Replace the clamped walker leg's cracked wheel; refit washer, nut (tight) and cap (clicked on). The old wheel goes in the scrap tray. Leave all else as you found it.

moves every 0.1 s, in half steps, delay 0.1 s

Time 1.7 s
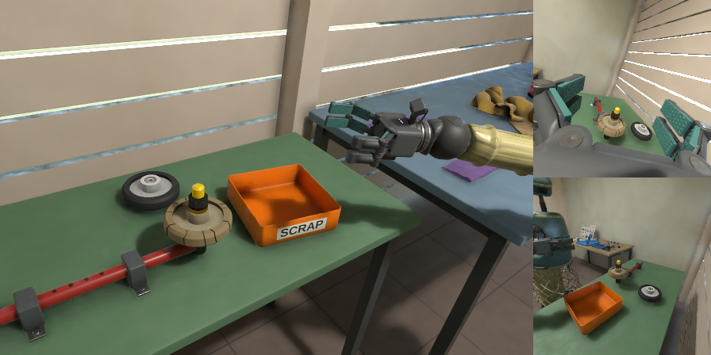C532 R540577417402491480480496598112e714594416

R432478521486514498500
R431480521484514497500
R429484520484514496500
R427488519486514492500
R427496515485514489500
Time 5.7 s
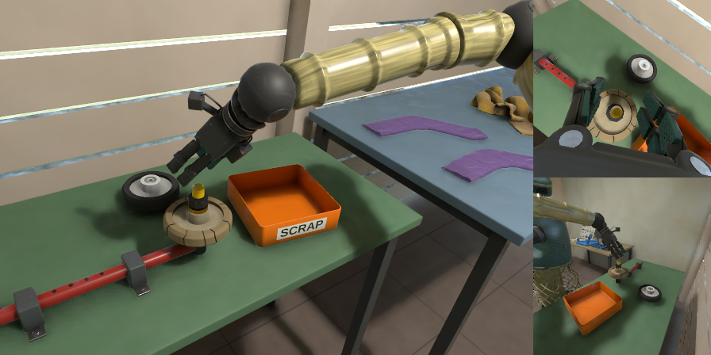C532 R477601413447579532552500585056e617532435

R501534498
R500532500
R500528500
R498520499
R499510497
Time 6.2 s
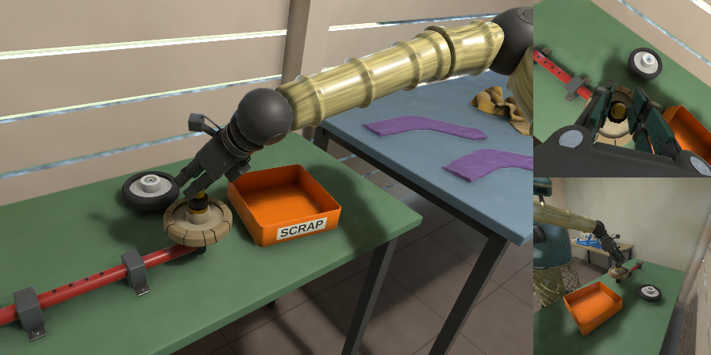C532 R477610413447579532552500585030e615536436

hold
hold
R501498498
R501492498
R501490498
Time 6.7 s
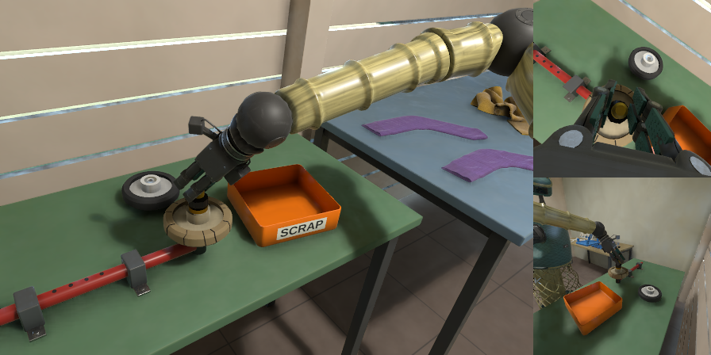C532 R477610413447579533552499585030e615536436

R500490500
hold
hold
R500500500500500500470
hold
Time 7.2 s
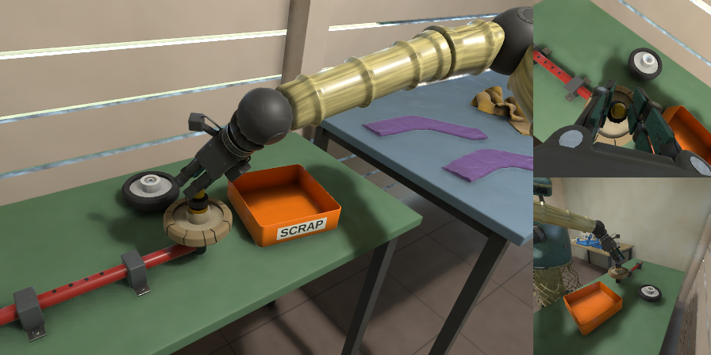C532 R477609413447579532552500585030e615535436

hold
hold
R499498497
R501488498
R501476498
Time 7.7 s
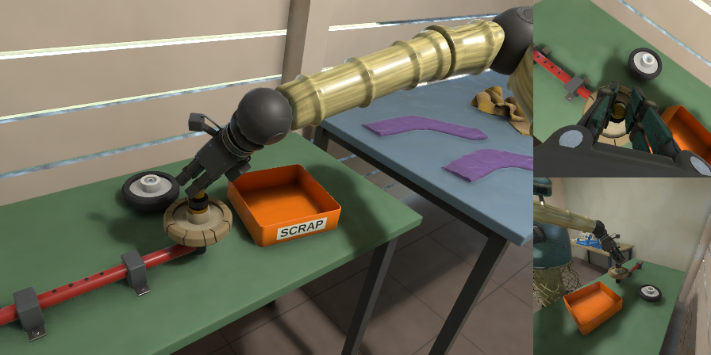C532 R477609413448579533552499585021e615535436

R501462498
R502454496
R500472489
R498486480
R498508458500498500500
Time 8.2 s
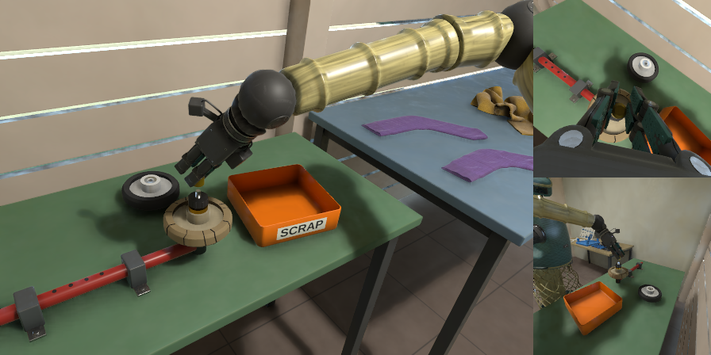C532 R477601412447579532552500585021e617532435

R501530437500494500500
R500552422500492500500
R499566419500492500500
R500574424500490500500e454524502
R499580430498490499500
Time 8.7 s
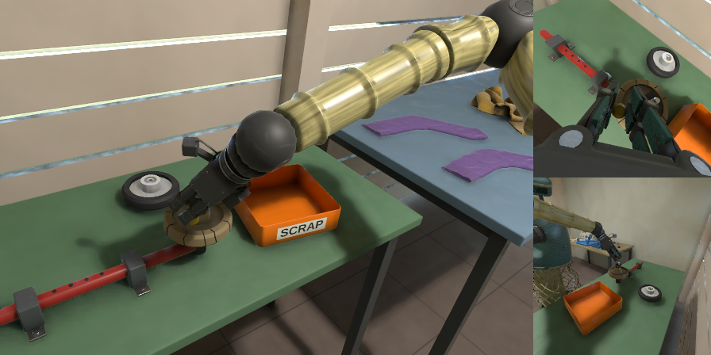C532 R477613394446578530547499588021e609532434

R500586439497490501500
R500590448500490500500
R500594459500490500500
R499592471500492500500
R500578485
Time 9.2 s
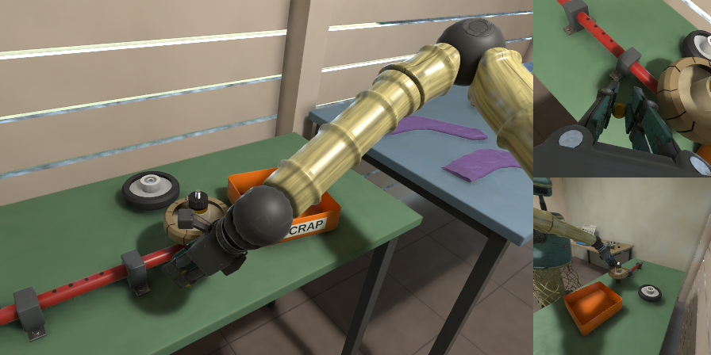C532 R477637380443579525539499592021e595541434

R500558494498498499500
R502536496
R501522498500498500500
hold
R500510500
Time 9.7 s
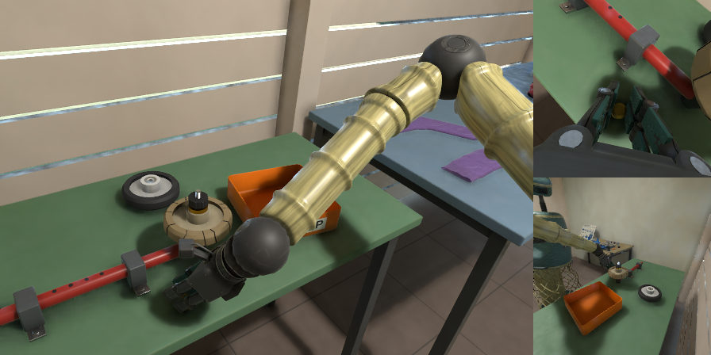C532 R477648379443579523537499593021e590549435

hold
hold
R500510500499500502518
hold
hold
hold
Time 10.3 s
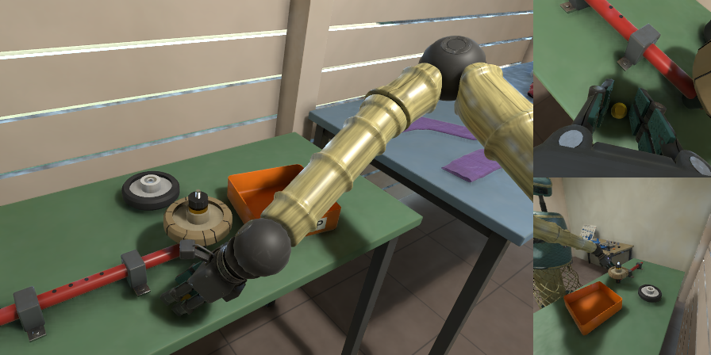C532 R477648378442578523537500593039e590550436

R497500501
R497486501
R499460502492510499500
R502434501482526497500
R501418503469544496504
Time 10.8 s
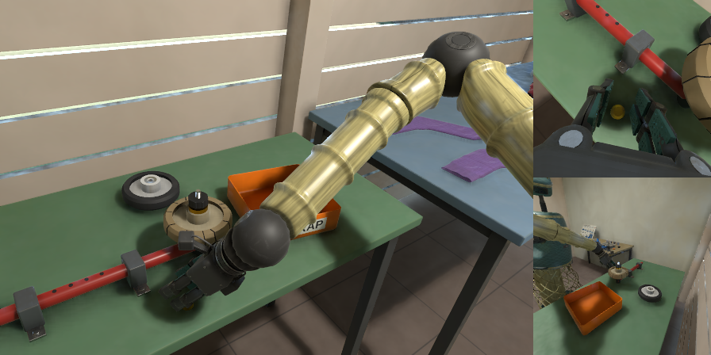C532 R477643379444580523542504591040e592548435

R500412506458560495500e520474498
R500412511453570493505
R503418514454574491500
R502424516458576491500
R501428522463580491500
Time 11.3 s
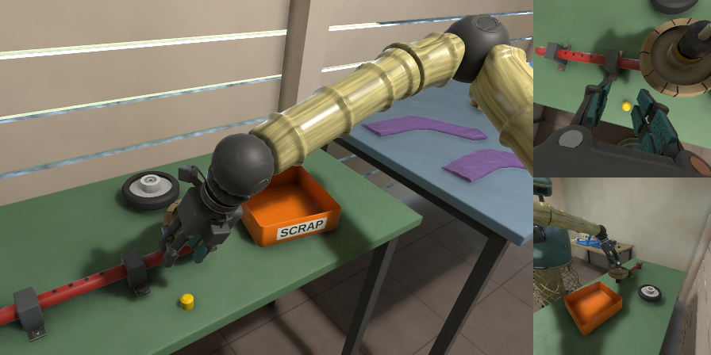C532 R477621382461590518585527545045e596540434

R502436531465580490503
R502442542468580489500e502486494
R502454551471580488500e502490496
R502468562473578486500e501494498
R501484570478578486504e498498499
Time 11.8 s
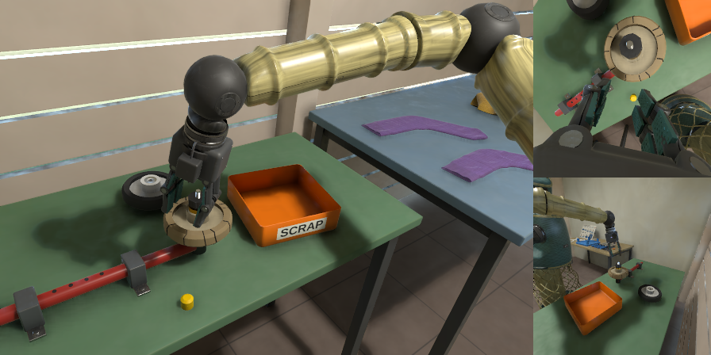C532 R478605393482598510592520466048e597535432

R503504580481580483500e493508501
R502522577485572485500e488512502
R502534562490558487500
R501540538495536491500
R500542515499514497500
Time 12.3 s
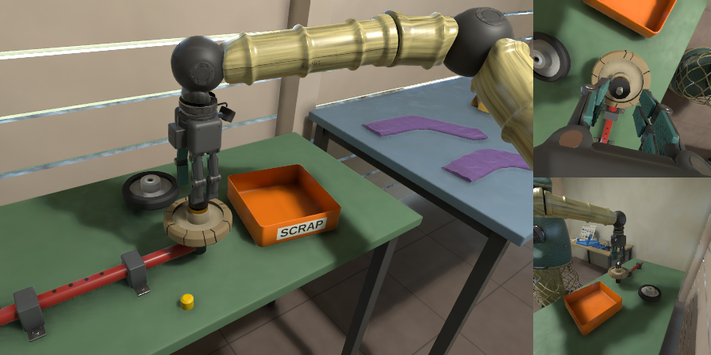C532 R479610411499600500554500416052e596537433

R499538502
R501528498
R501516498500500500500
hold
hold
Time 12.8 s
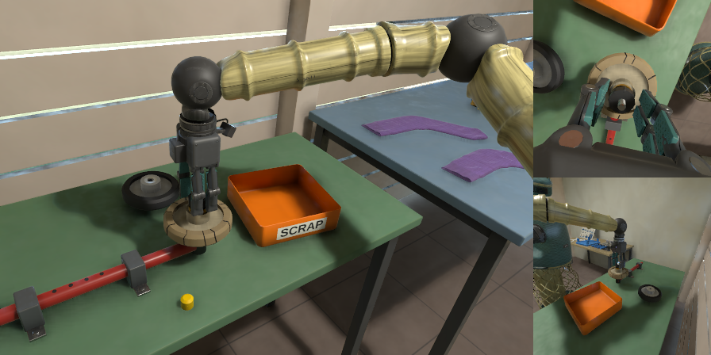C532 R479617412500600500551500414052e595540434

R498498499
hold
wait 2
R501498498500500500460
R500498500500500500460
R500498500500500500460
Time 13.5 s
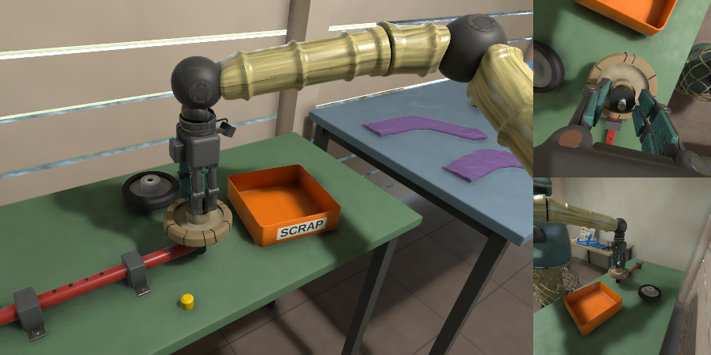C532 R479617412500600500551500414040e595540434

R500500500500500500466
hold
hold
R500500500501476498500
R500500500501434498500
R500500500500406500500e501524509
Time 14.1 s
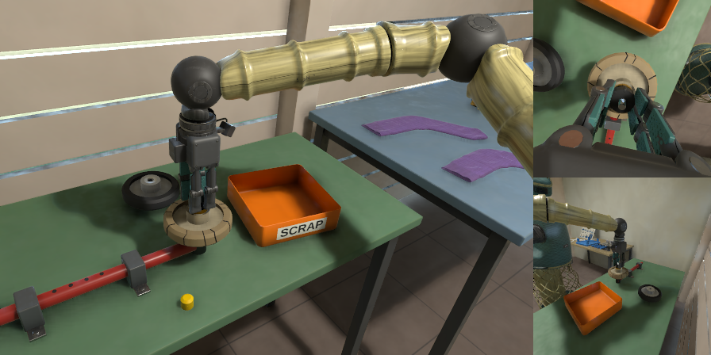C532 R479617412500600500556500417033e595540434

R500500500501396498500
R498498499503394499500
R498498499503394499500e499524508
R498498499503396499500
R498498499502396501500
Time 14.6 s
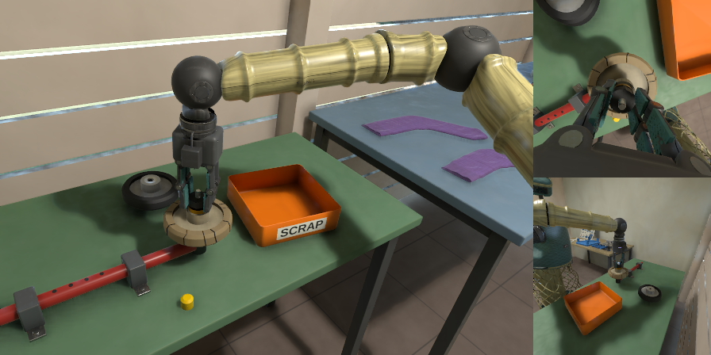C532 R479617412500600500600500496033e595546436

R498498499502396501500
R496498498503396499500
R496498498503396499500e496520505
R496498498502396501500
R496498498502394501500
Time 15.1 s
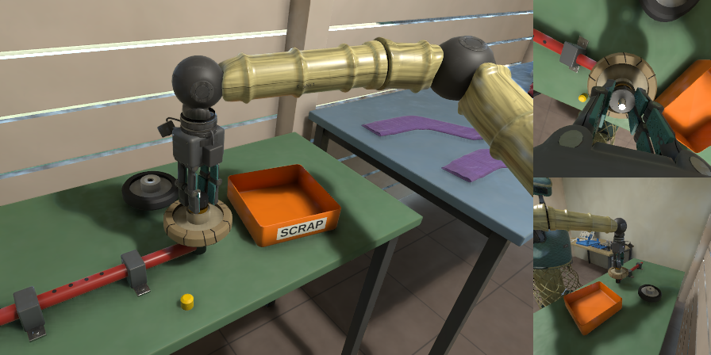C532 R479617412500600499560500580033e595551438

R496498498502394501500
R494498498502396501500
R495498496502396501500
R495498496502394501500e497516503
R495498496502394501500
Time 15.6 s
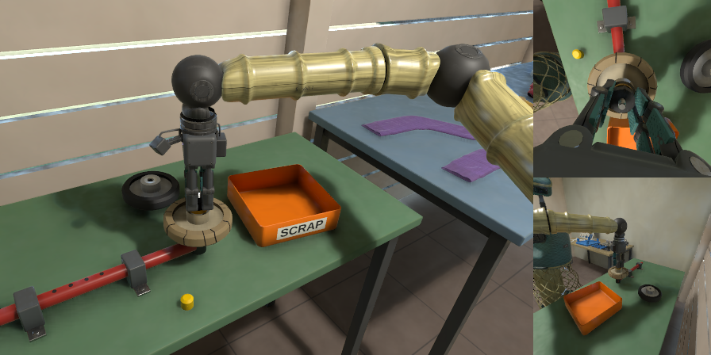C532 R479617413500600499467501594033e595554438

R495498496502394501500
R496498494502396501500e498516504
R496498494501396503500
R498498495501396503500
R498498495501394503500
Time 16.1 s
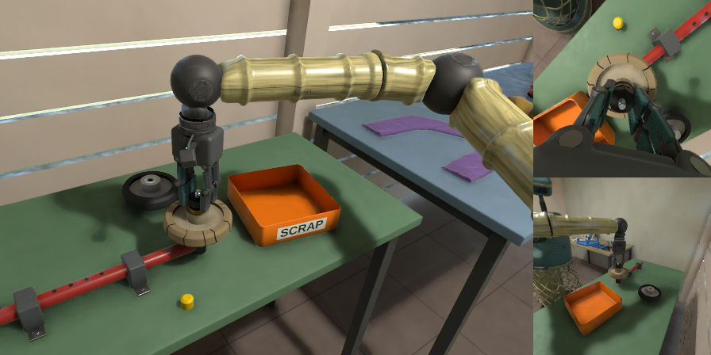C532 R479617413501600500403501526033e595558439

R498498495499394502500
R498498495499394502500e501514503
R498498495500396500500
R500498496500396500500e503514503
R500498496499396502500
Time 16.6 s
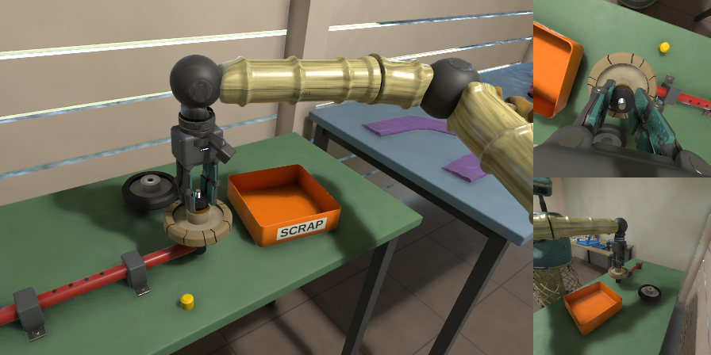C532 R479617413501600500425501434033e594561440

R500498496500396500500
R500498496500396500500e499512502
R500498496500422500500
R499498497500464500500
hold
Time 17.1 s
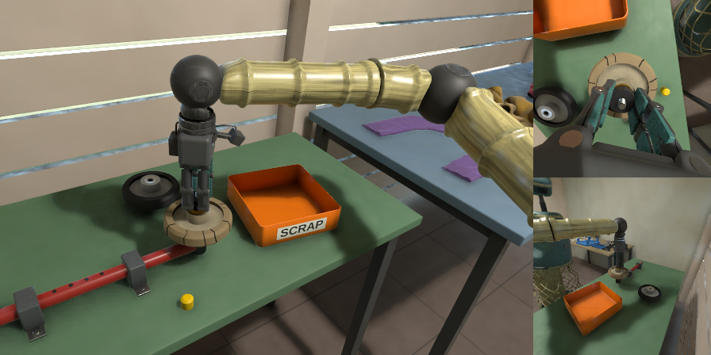C532 R479617412500600500505500400033e594564440

hold
R501498498500504500515
R501498498500514500500
R501498498500548500500
R499500497500584500500e498498499
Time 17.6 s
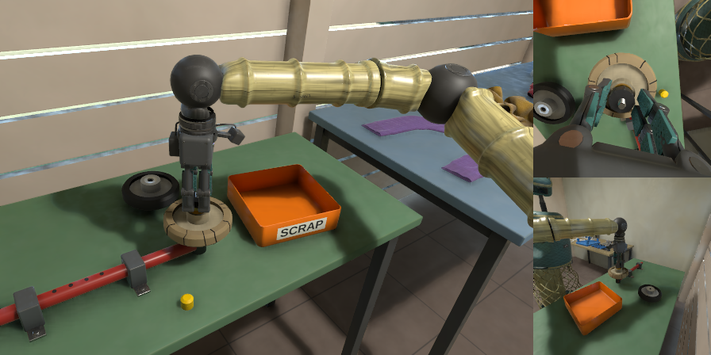C532 R479616412500600500504500400049e594563440

R498498499499600502500
R500500500499604502500
R501498498500604500500
R501498498500604500500
R498500499500602500500e501492498
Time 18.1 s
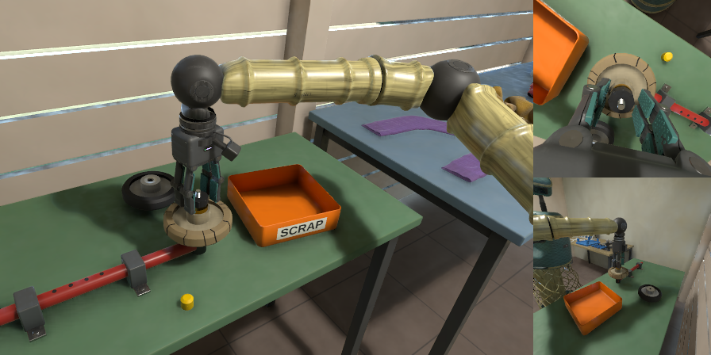C532 R479616412500600500425500434049e594561440

R500500500500604500500
R500500500499602502500
R501498498499602502500
R501500498500604500500e501490498
R498498499500602500500
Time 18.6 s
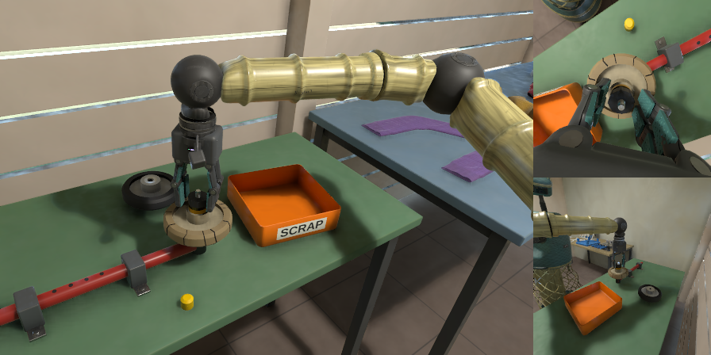C532 R479617412500600500403500524049e595557439

R498500499499604502500
R501498498499604502500e501490498
R501498498500602500500
R500500500500604500500
R498500499500604500500
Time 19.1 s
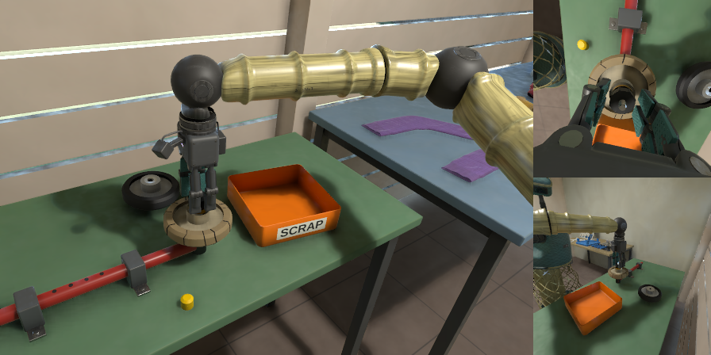C532 R479616412500600500465500593049e595554438

R501498498499602502500e501492498
R501500498499602502500
R502500501500604500500
R500498500500604500500
R499498497499604502500
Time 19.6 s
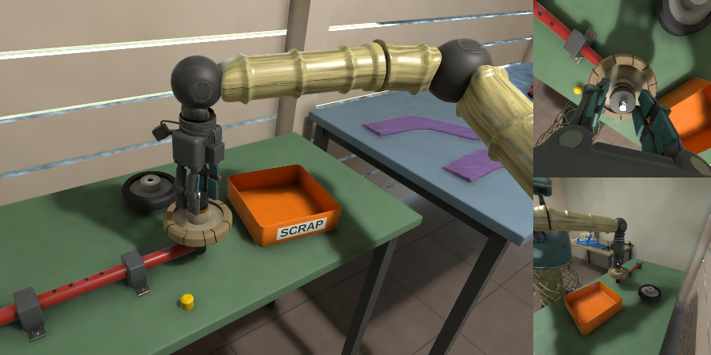C532 R479617412500600500557500582049e595550437

R501500498499602502500e500488496
R500500500500602500500
R500500500500604500500
R499498497500604500500e498482495
R499498497500604500500
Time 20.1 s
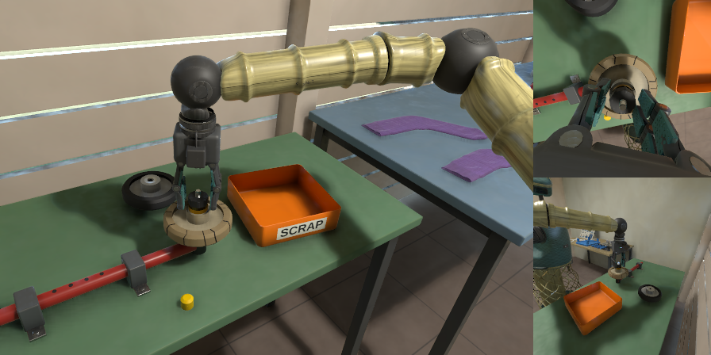C532 R479617412500600500600500499049e595545436

R500500500500602500500
R500500500499602502500
R501498498499592502464e500484494
R501498498500554500500
R500500500500504500500
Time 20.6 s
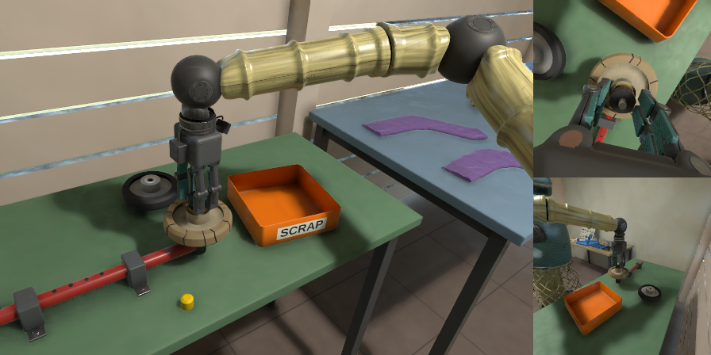C532 R479617412500600500559500419044e595540434

R500500500500450500500
R500500500501412498500
R500500500501398498500e501524509
R500500500501396498500
R498500499501394498500
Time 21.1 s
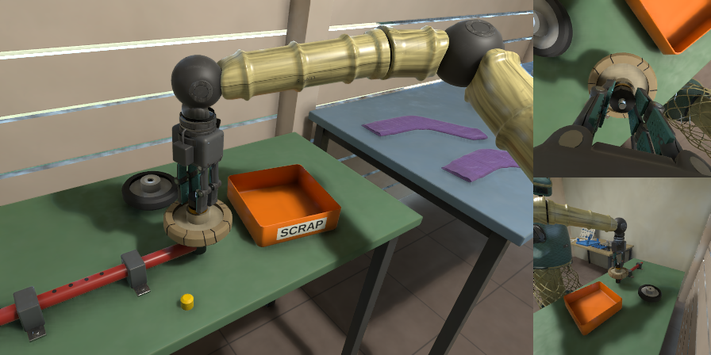C532 R479617412500600500589500454034e595543435

R498500499503396499500
R497500501503396499500e498520506
R497500501503396499500
R497500501503396499500
R496500500503396499500e496520505
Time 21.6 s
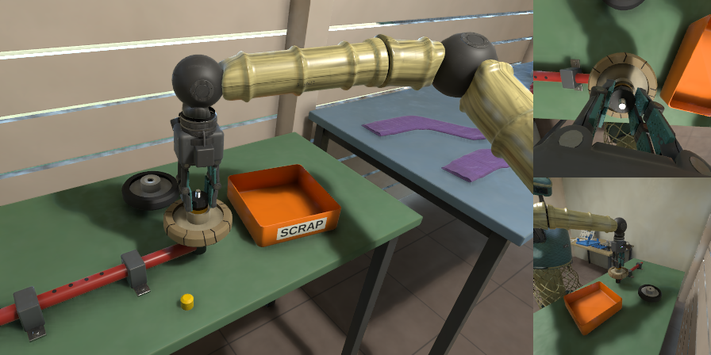C532 R479616412500600499588501547034e595548437

R496500500502396501500
R496500500502396501500
R496500498504396502500
R496500498504396502500
R494500498504396502500e497516503
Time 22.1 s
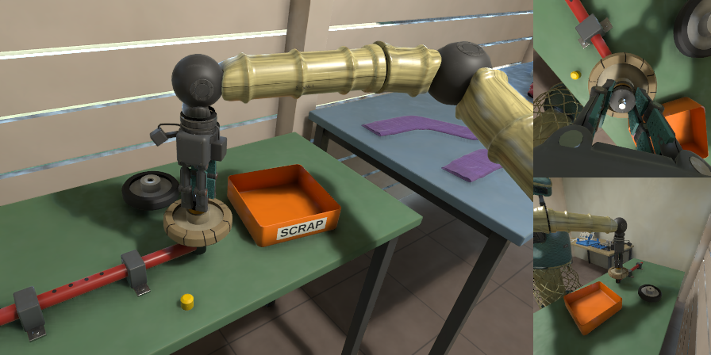C532 R479616412501600499511501599034e595553438

R494500498502396501500
R494500498501396503500
R495500496501396503500
R495500496501396503500e498516504
R495498496501396503500
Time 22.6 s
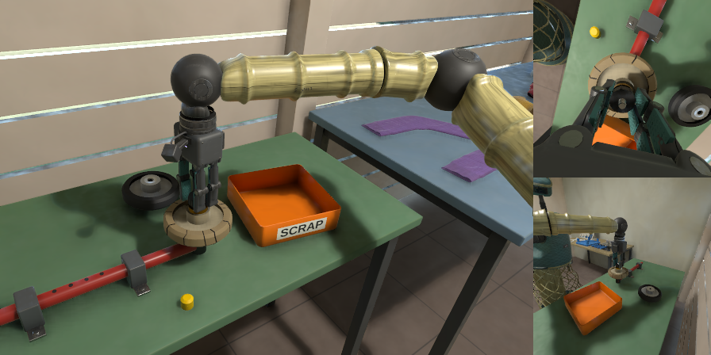C532 R479616413501600499424501565034e595556439

R495498496501394503500
R497498497501394503500
R498498495501396503500e500520504
R498498495499396502500
R498498495499396502500
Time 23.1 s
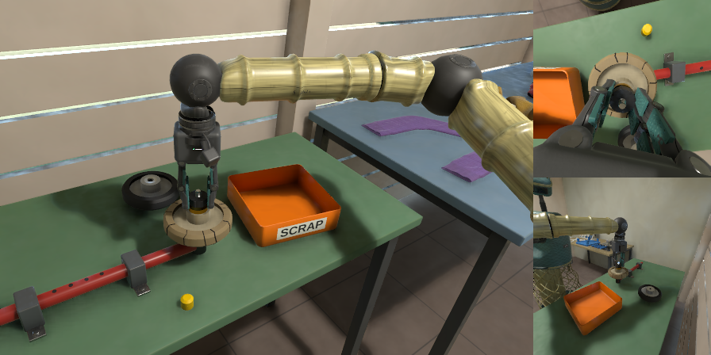C532 R479616413501600500403501475034e594560440

R498498495499396502500
R498498495499396502500
R500498496499396502500e503514503
R499498497500396500500
R499498497500410500500
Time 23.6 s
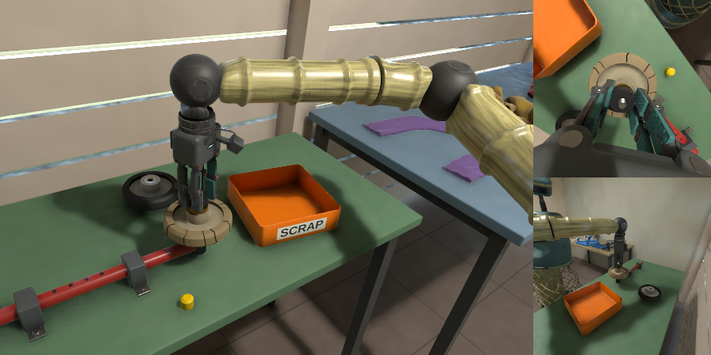C532 R479616413500600500466501406034e594562440

R499498497499448502500
R499498497500482500500
hold
hold
R501498498498504499514
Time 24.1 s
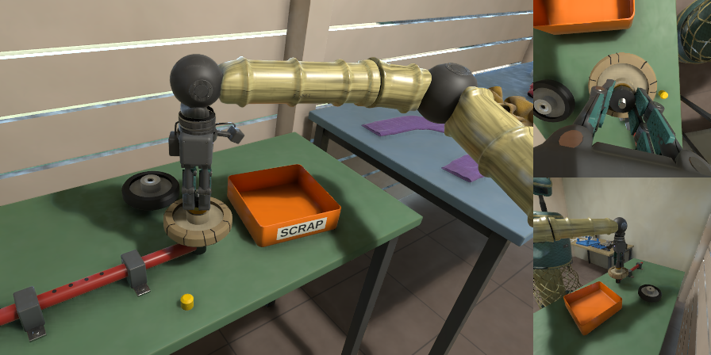C532 R479616412500600501509501400034e594563440

R501498498500516500500
R501498498499550502500e502502501
R498500499499584502500
R500502500500600500500
R500500500500602500500
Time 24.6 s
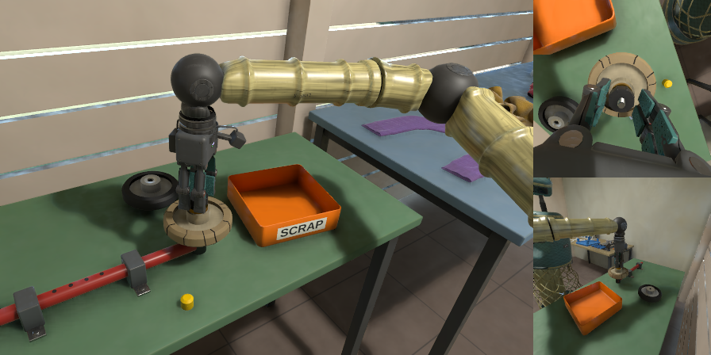C532 R479616412500600500473500404049e594563440

R501498498500602500500e503492499
R501498498499604502500
R498500499499604502500
R498498499498604499500
R501498498498604499500e501490498
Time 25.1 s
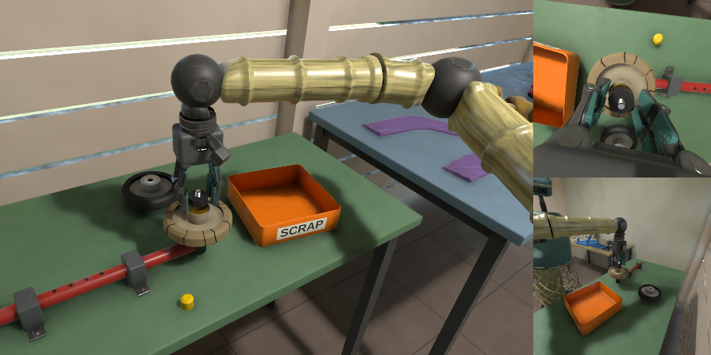C532 R479616413500600500406500467049e595560440

R501500498500602500500
R501502498500602500500
R498500499500604500500e501492498
R499496497499604502500
R501498498500604500500
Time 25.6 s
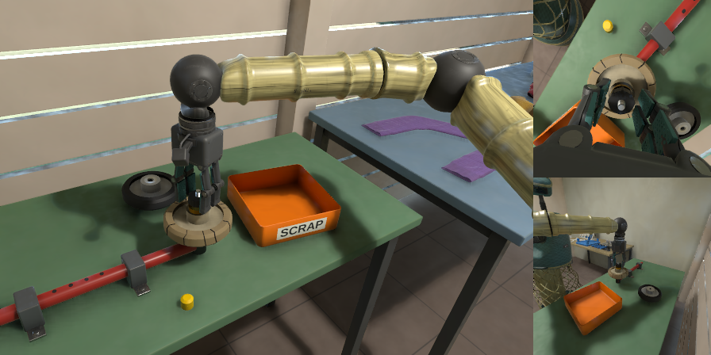C532 R479616412500600500419500559049e595557439

R502498501500604500500
R500500500500604500500e501490498
R499500497500602500500
R499500497500602500500
R500498500502602501500
